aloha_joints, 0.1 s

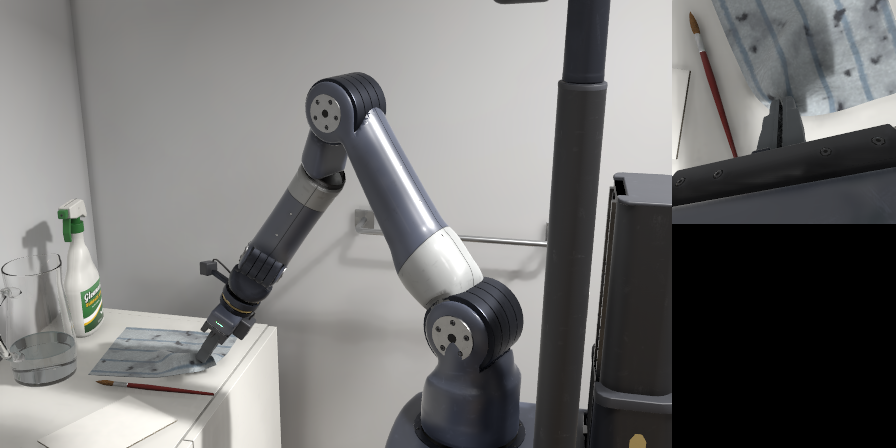R joints 24 43 99 62 14 100, 554 -168 835, 54 -1 -84, -2 -100 0, 2. Torso joints 468. Camera -31 1138 1554, 24 -92 -32, -97 -25 -1
[0.419, 0.754, 1.734, 1.074, 0.243, 1.743, 0.02, 0.468]

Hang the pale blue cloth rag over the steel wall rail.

[0.424, 0.658, 1.719, 0.775, 0.313, 2.055, 0.01, 0.468]
